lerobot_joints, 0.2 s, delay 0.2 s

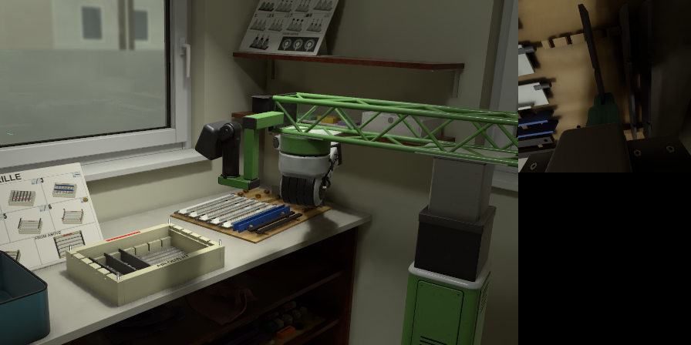R joints 81 93 -98 55 97 -86 -22, 676 -598 57, 0 -1 -100, -8 -100 1, 3. Torso joints 263. Base. Camera -322 1280 678, 51 -82 -25, -84 -54 3
{"j1.pos": 80.7, "j2.pos": 93.4, "j3.pos": -97.6, "j4.pos": 54.9, "j5.pos": 96.8, "j6.pos": -85.6, "j7.pos": -21.7, "grip.pos": 3, "t1.pos": 262.9, "forward.pos": 0.0, "left.pos": 0.0, "turn_left.pos": 0.0}

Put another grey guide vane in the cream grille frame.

{"j1.pos": 88.1, "j2.pos": 96.0, "j3.pos": -97.0, "j4.pos": 79.1, "j5.pos": 97.1, "j6.pos": -84.3, "j7.pos": -7.9, "grip.pos": 0, "t1.pos": 263.7, "forward.pos": 0.0, "left.pos": 0.0, "turn_left.pos": 0.0}
